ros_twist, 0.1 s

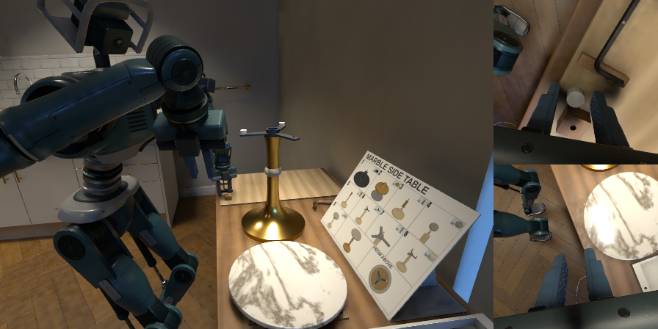R 369 -316 372, 0 41 -91, 100 2 1, 21. L 295 289 23, 1 0 -100, 90 44 1, 36. Base. Camera 496 -785 559, -8 93 -35, 100 8 -4

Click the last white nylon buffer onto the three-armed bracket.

right_twist: {linear: {x: 0.000, y: 0.000, z: 0.000}, angular: {x: 0.00, y: 0.00, z: 0.00}}
right_gripper: {position: 0.021}
left_twist: {linear: {x: 0.000, y: 0.000, z: 0.000}, angular: {x: 0.00, y: 0.00, z: 0.00}}
left_gripper: {position: 0.000}
cmd_vel: {linear: {x: 0.000, y: 0.000}, angular: {z: 0.00}}
